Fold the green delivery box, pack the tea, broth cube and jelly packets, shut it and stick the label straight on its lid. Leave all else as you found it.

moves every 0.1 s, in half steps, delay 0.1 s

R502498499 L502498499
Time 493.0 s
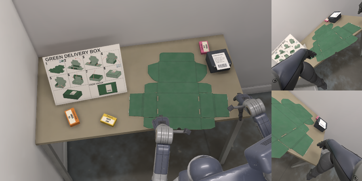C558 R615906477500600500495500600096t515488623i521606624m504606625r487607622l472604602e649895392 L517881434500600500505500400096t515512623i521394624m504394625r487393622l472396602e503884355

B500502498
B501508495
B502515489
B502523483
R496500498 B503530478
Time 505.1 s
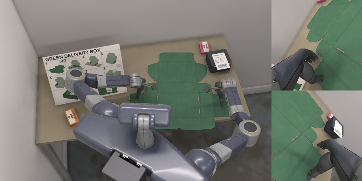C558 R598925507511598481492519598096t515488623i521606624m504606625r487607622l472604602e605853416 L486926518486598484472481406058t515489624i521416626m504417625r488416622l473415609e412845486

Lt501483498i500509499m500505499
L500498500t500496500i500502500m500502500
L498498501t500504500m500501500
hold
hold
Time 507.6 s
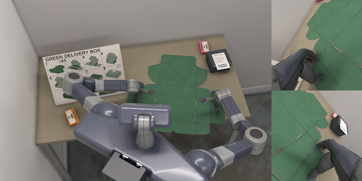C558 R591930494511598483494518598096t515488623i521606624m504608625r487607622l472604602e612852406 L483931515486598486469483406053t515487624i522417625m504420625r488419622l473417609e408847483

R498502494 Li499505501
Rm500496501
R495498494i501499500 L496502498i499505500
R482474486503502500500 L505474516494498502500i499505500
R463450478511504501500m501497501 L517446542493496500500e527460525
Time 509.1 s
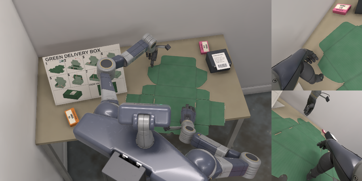C558 R545925474505595532512468594096t515488623i522606624m504606625r487607622l472604602e607879390 L508915565493595469481468407052t515487624i521419625m504420625r488419622l473417609e449845501

R494526495 L505496516500498500500
R498524497500500500500
R500518497
hold
hold
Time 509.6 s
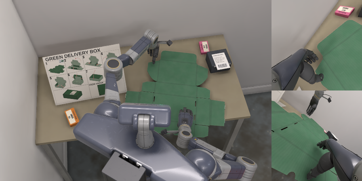C558 R543930473505594533513466593096t514489623i522606624m504606625r487607622l472604602e604885387 L509915569494594468482467407052t515487624i521419625m504420625r488419622l473417609e457846501

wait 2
Rt501498499
L499498496
Rt502498499
L499498496
hold
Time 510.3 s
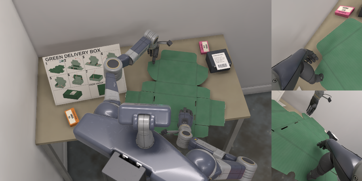C558 R543930473505594533513466593096t515488623i522606624m504606625r487607622l472604602e604885387 L509915569494595468482467407052t515487624i521419625m504420625r488419622l473417609e457846501

hold
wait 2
L501532489496504501500
Rt502500500 L503558478490508503500
L502540466482506503500
R500504500500500500500t502501500 L498508464481502505500
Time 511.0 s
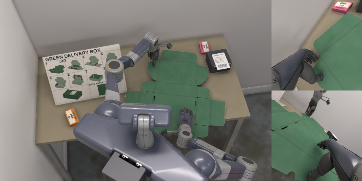C558 R543930473505594533513466593096t515488622i522606624m504606625r487607622l472604602e604885387 L509921566492593464480463409052t515487624i521419625m504420625r488419622l473417609e459850500

R496506501490500500500t502502500 L497496467485500504500
R490508503477500503500t502503500 L496494475490500503500
R485510507468500504500t503504501e494480555 L497496487
R485510507461502505500 L501498494497500500500
R489508506459502506500 Li500502500
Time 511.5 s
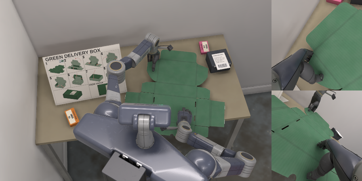C558 R542932473503598518513482597096t515489622i522606624m504606625r487607622l472604602e603883395 L509922560489588453480452414052t515487624i521419625m504420625r488419622l473417609e460850500

R492506503464500505500m501499501 L500490493
R496506501475498504500t503503501 L497460480500506500500e472474503
R496512498482498503500t499498500m503498502 L495430464500510500500
Rt498496500 L492412443500512500500
Rm504498503 L491406429500512500500i501504500
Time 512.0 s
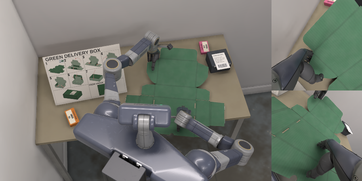C558 R540931474500600493515507599096t517491623i522606624m501607624r487607622l472604602e601878405 L508911554487588454477452416053t515487624i520418625m504420625r488419622l473417609e450843501

Rt498498500m505499503 L490410414504510499500e425446487
L489420403508510497500e421446480
Rm506499502 L484436391511510494500i501504500e422458474
Rm506499502 L484452384514510495500e426468469
L483472379515510493500e430474465
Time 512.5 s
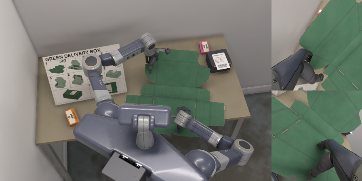C558 R541931474500600494515506599096t515487623i522606624m502607625r487607622l472604602e601878405 L504891532486591461469459414053t515487624i521418625m504420625r488419622l473417609e431831496

Rm506499502 L482490375517510492500i500506500e436482463
L481508376518508491500e445490464
L479526377518508491500
Rm506498502 L478544383520510493500i500502500
L483552395518508491500i500501500
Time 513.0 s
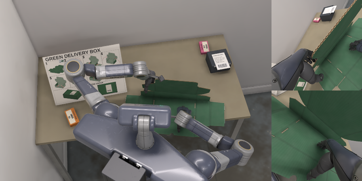C558 R541931474500600494516506599096t515488623i522606624m503607625r487607622l472604602e601878405 L498891497492598483459481411051t515487624i522422625m504420625r488419622l473417609e412828485

L490532434511506494500i499500500
L497510477
Rm506498502
L501500502497500500500i500501500
R492518493 L498500501i500500499
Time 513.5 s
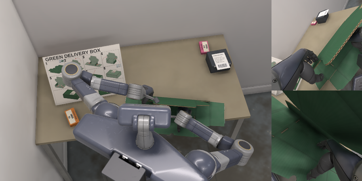C558 R541931474500600494516506599096t515488623i522606624m504606625r487607622l472604602e601878405 L497897485494599490455489411051t515487624i521421625m504420625r488419622l473417609e411831485

hold
L500498507498500501500i500499500
L507480545494496505500e508478504
L512462584486494508500e515468506
L515458602480494507500i501500500e521476511
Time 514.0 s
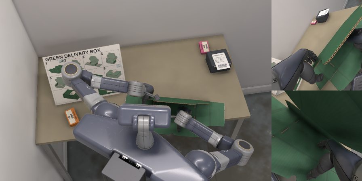C558 R541931474500600494516506599096t515488623i522606624m504607625r487607622l472604602e601878405 L498894492492599486458484411052t515487624i521420625m504420625r488419622l473417609e413828486

L516464606480492507500
L513478609482492506500
L510492611485494507500
L504510610489494506500e547516529
L497526605492492503500e544516524
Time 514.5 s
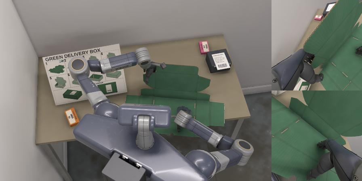C558 R541931474500600494516506599096t515488623i522606624m504606626r487607622l472604602e601878405 L502888521487594468465465413052t515487624i522419625m504420625r488419622l473417609e424829493

L486538597497492502500
L474546581500494500500i499500500
L447548543
Rm505499501 L422550504500498503500
Rm505499501 L420562478495498504500e448526475
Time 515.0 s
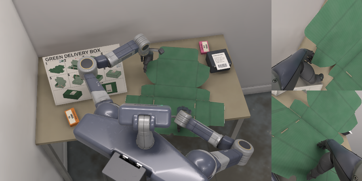C558 R541931474500600494516506599096t515488623i522606624m504606626r487607622l472604602e601878405 L493899541488592464469461413052t515487624i521419625m504420625r488419622l473417609e423837493

L435570464490498503500e456524476
L463544475e476518485
L490514493
hold
Rm504498501 L502500499
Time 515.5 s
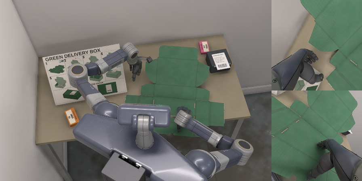C558 R541931474500600494516506599096t515488623i522606624m505607625r487607622l472604602e601878405 L482910535486590459471457415052t515487624i521419625m504420625r488419622l473417609e417840490

L500506493
Rm504498502 L497544470515492496500
L497580444528484494500
Rm503498502 L513572442527486492500e472534476
L530548457518490494500e496524495
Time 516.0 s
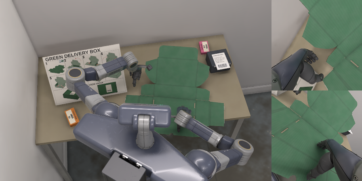C558 R541931474500600494516506599096t515488623i522606624m505607625r487607622l472604602e601878405 L482919529490594468476467409052t515487624i521419625m504420625r488419622l473417609e411845486

L536518468508494497500
Rm504497502 L535492470502498499500
L528470464503500500500
L522458453
Rm503497502 L531460451502500499500i501501500e514482512
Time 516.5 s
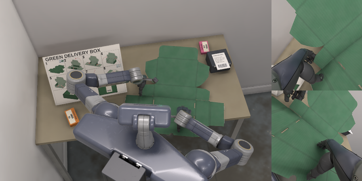C558 R541931474500600494515506599096t515488623i522606624m504607625r487607622l472604602e601878405 L491921518495597477479476405052t515487624i520419625m504420625r488419622l473417609e413847486

L546470455504500499500e530488522
L560484467504502499500e549500531
L570498479504502499500e560510535
L571514494504500499500e566520533
L566530505504500499500i501501501e566526527
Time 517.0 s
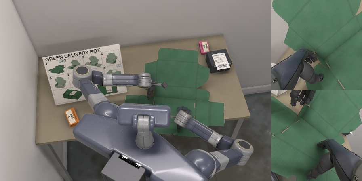C558 R540931474500600494515506599096t515488623i522606624m504607625r487607622l472604602e601878405 L503916509495598481479480404052t515487624i521420625m504420625r488419622l473417609e422846492

L557542515i501500501e557530519
L545546519502500499500e547530512
L524530515502500499500e528514507
Rm504496503 L506510505i500499500e508506501
Le500500500
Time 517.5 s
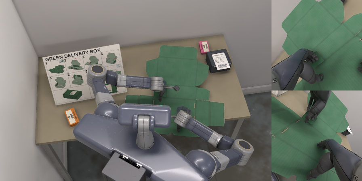C558 R541931474500600494515506599096t515488623i522606624m504607625r487607622l472604602e601878405 L517925512496598483479482404051t515487624i522421626m504420625r488419622l473417609e436852497

Li500498499
L502494496
L517464477500504500500i499498499
L530436454500510500500i499498500
Rm503497501 L518454448502528499500
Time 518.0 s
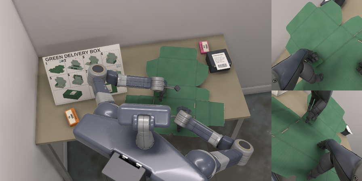C558 R541931474500600494515506599096t515488623i522606624m504606626r487607622l472604602e601878405 L519922510496599483478483404052t515487624i521420625m504420625r488419622l473417609e437851498

L496488452502550499500i500500501e472482493
L483508458502564499500e455484487
L479518463503570498500e448490482
Rm503496502 L481532475503570498500i500501500e451490482
L483542488502566499500
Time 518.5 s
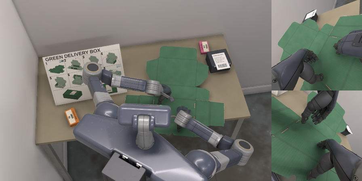C558 R541931474500600494515506599096t515488623i522606624m504607625r487607622l472604602e601878405 L518919497490599490431486429052t515487624i521419626m504420625r488419622l473417609e428846495

L487546500500554500500
L491548504500540500500
L495544504500524500500
L497538502500512500500
L497522500
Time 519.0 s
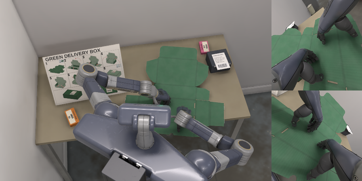C558 R541931474500600494515506599096t515488623i522606624m504607625r487607622l472604602e601878405 L515930497487599495409486460052t515487624i521420626m504420625r488419622l473417609e425846494

hold
Li501496500
Rm503495502 L493518498i501496501m500499501
R499510496t500509501i499496501m502493501r500496500l500497502 Li501495501
R510476503487496503500t500517501i499488501m500487500r500488500l500491505 Lm500498501
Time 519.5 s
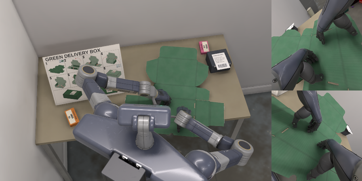C558 R541931474500600494515506599096t515488623i522606624m504607625r487607622l472604602e601878405 L516931498490599496408489462050t515487624i520423625m504421625r488419622l473417609e425848493

R528438514485496504500t500515501i500487501r500488500e519454515 Li502494501
R564428534487496503500t500513500i500489500m499489500r500489500l501491504e527440512 Li502493501
R591446549484494502500t500506500i500489500m500488500r500488500l501490503 Lm499497501
R604458557481492502500t500506500i500489500m500488500r500488500l500490502 Li501492501
R607460557481492502500t500506500i500499500m500500499r500495500l500495501
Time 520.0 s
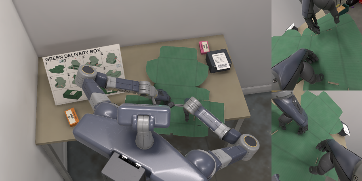C558 R556917482499598481511519598063t515508624i521586626m504587625r488587622l473589609e607865407 L516931498490599496408489462050t515487624i521422625m504420625r488419622l473417609e424848493

R605462558482492503500t501522498i500493500m500498500r500497500l500497500
R600468562484494502500t500504500i500497500m500498500r500498500l500497500e491458534 Li502491502m499497502
R589494570490496500500t501516497i500487498m500490499e478466547
R578522579494498499500t500491501i500501500m500496500 Li502490501
R563552575i500503500
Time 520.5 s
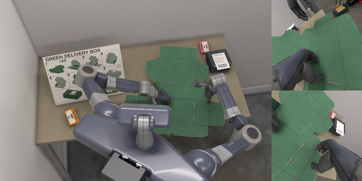C558 R583911499498594467505533594037t516525623i521575625m504579625r488581622l472583609e602856418 L516931498490599496408489462051t515487624i521422626m504420626r488419622l473417609e424848493

R544574564
R513580540m500501500 Li502489500
R486568518
R468534502 Li501488500
R461498495
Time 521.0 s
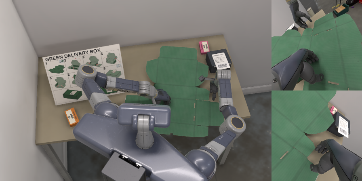C558 R588928512498594466505534594052t515514625i521580625m504580625r488581622l472582609e591861427 L516931498490599496408489462051t515487624i521422625m504420625r488419622l473417609e424848493

R465470484502500499500e522488486 Li501488500
R468452472504500499500 Li501487500
R460450470507500500500
R446460479510498500500
R433478488511498501500 Li501487500
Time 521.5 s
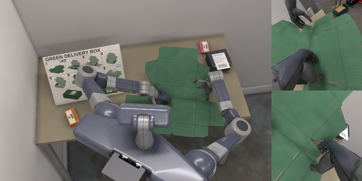C558 R577918507499596471505529595052t515514625i520582625m504580625r488581622l472582609e599859421 L516931498490599496408489462051t515487624i521421625m504420625r488419622l473417609e424848493

R426496496511500501500i501498500
R426516506513500500500 Li502487500
R430536511510498500500e478518514
R443552514507498500500e472522516 Li502487500m500498501
R459554516e469522516
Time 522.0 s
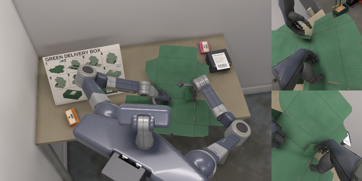C558 R558921508500598481505519598051t515514625i521579625m504580625r488581622l472582609e595864423 L516931498490599496408489462052t515487624i521420625m504419625r488419622l473417609e424848493

R479536509e480514510
R494514502i501503501e494506502
R500506500501500502500e500502500
Li501488501
Ri501503500 Lm500499501
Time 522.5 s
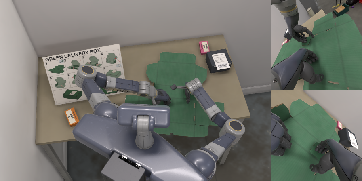C558 R554927510500598483505517598051t515514625i521579626m504580625r488581622l472582609e593865424 L516931498490599496408489462052t515487624i521419625m504419625r488419622l473417609e424848493

R500498497t500498500i501505500m500502500r500501500l500502500
R499462483t500489499i500515499m500510500r500510500l501507500
R499420463500498500500t500481499i500524498m500518500r500518500l500513497
R506418435506490501500t500477498i500527495m500522500r500522500l500515495 Li500487500
R513440409510482500500i499513498m500516500l500511495e568488428
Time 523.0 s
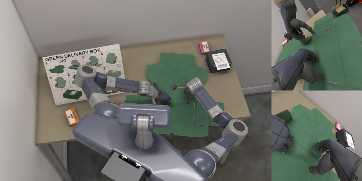C558 R553916504500599484503516599083t515499624i522600625m504594625r488596622l473592608e600862419 L516931498490599496408490462052t515487624i521420626m504419626r488419622l473417609e424847493

R521462393514476502500i499502501
R526476382515470503500t500498500l499506497
R523488379516468505500r500501500e553524361
R519500380519466505500e536526346 Li501488499m501500500
R508524383523460510500e513538326
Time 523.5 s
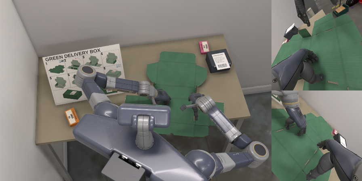C558 R559908474500600499478500597096t515487623i521605624m504606625r488607622l472604603e615867384 L516931498490599496408489462052t515487624i521420626m504419626r488419622l473417609e424847493

R498544388528456517500e489536315
R491546406528462517500e484502344
R492538428524470515500
R495536438520474513500
R498540441519476511500e454522414
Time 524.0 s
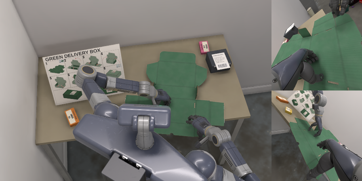C558 R557917450485597520450476583096t515487623i521605625m504606625r487607622l472604602e612869350 L516931498490599496408489462052t515487624i521419625m504419625r488419622l473417609e424847493

R493550442520478513500e415570412 Li500488501
R487558444522478516500e396582423
R481568452523478517500e409564451
R475592461523482520500e423556478 Lm500500501
R479608476519490518500e432560504
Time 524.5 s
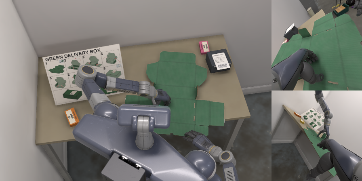C558 R553931436467588534439452564096t515487623i521605625m504606625r487607622l472604602e591883329 L516931497490599496408489462052t515487624i520419626m504419625r488419622l473417609e424848493

R489608496510494510500
R498590514 Li501488500
R504556535
R506520544
R506486541 Li502488500
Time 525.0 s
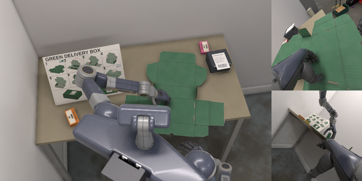C558 R550956437457581540441441555096t515487623i521605625m504606625r487607622l472604602e579897337 L516931497490599496408489462052t515487624i520420626m504420626r488419622l473417609e424848493

R506462531
R505448519498500497500e530482500 Lm499500500
R502440516496502495500e536474495 L496520498
R499438516494504495500r499502499e538470494
R499438518491508492500r499503498e544464499
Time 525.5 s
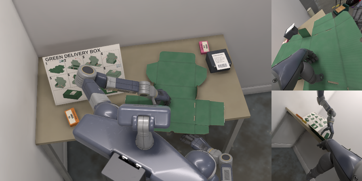C558 R552946444459583539440444557096t515487623i521605625m504606625r488604623l472604602e585895340 L516931498490599496408489462052t515487624i521420626m504420625r488419622l473417609e424848493

R499438521489512489500r499504498
R497442522486514485500l500502499
R496450528485516487500 Li502490500
R497458532485518487500l499506497 Li502491500
R495466536485516487500r500499500l498507496e568436572 Li502492500
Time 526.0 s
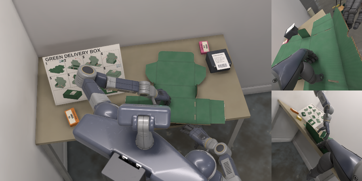C558 R551931449473591531441459570096t515487623i521605625m504606625r487608621l473600604e602882344 L516931498490599496408490462053t515487624i521417625m504419625r488419622l473417609e424848493

R494472538486514488500e532478561 Lm501500500
R496478538484516489500r500499501l497508495e501520550 Li503493500
R502484546478514484500e496528574 Li503494501
R505490556469512479500l497507496
R506496544475508484500l498504497 Li502496501
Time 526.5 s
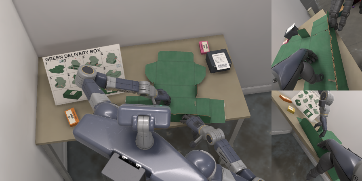C558 R551924459488598518447479582096t515487623i521605625m504606625r488605622l473604602e611876363 L516931498490599496408490462054t515487624i521416625m504419625r488419622l473417609e424848493

Rr497504499l500499500
Rr497506498 Li502497501
Rr496507498l500499500
R508506497498504501500r496507498 Li502497501
R531506468497512500500 Li502498501
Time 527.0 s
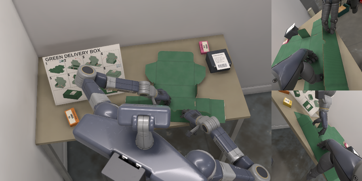C558 R551923464496600508448491585096t515487623i521605625m504606625r489604622l472602603e612875375 L516931498491599496408490462053t515487624i521417626m504419625r488419622l473417609e424848493

R565506433497520500500r497506498
R593514424497518500500
R608522437493512498500 Li501498500
R607516469486512495500e513452457
R593502499481514495500r499500500 Li502499500
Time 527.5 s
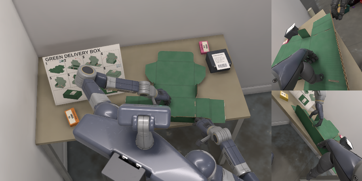C558 R569925451498600508458492590096t515487623i521605625m504606625r486610620l473601604e612872353 L516931498491599496408490462053t515487624i521417626m504419625r488419622l473417609e424848493

R557484532480512493500r500499501 Li502500501
R519470554481506495500 Li502500501m499500500
R483466561480502493500r501498501 Li502500501
R461468560480500490500r502498500e512460621
R442474547480500490500e502458617 Li502500501
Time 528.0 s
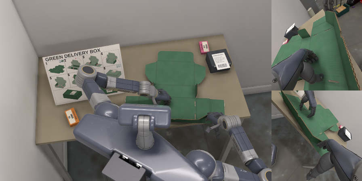C558 R581920459503599490465511593096t515488623i521605625m504605626r486609621l473601604e618861369 L516931498490599496408490462052t515487624i521419625m504420625r488419622l473417609e424848493

R431480528478500491500r501499500e490464609
R424488506478500491500 Li502500501
R423498486478500491500
R432512467484500495500i501503499 Li502501500
R443524455490500497500
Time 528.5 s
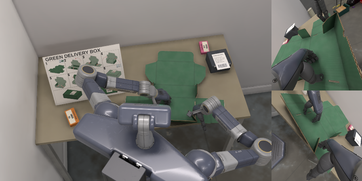C558 R563915464512594469467533589096t515488623i520604625m504606625r488607621l473601604e616853397 L516931498491599496408490462052t515487624i521419625m504420625r488419622l473417609e424848493

R467522467i502503499e494506509
R489510486497498500500 Li501502501
Lm501500500
R500500500500500500500i501500500 Li501503501
hold
